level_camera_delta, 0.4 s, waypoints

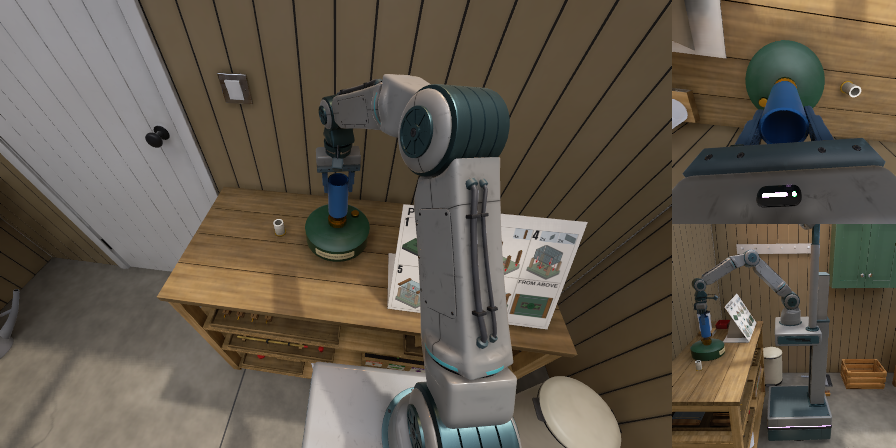R 6 529 603, 1 100 1, -100 1 -7, 57. Base. Head 6 49. Camera 1552, 0 75 66, 100 0 0

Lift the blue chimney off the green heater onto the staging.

R455467483500500500490 E500500
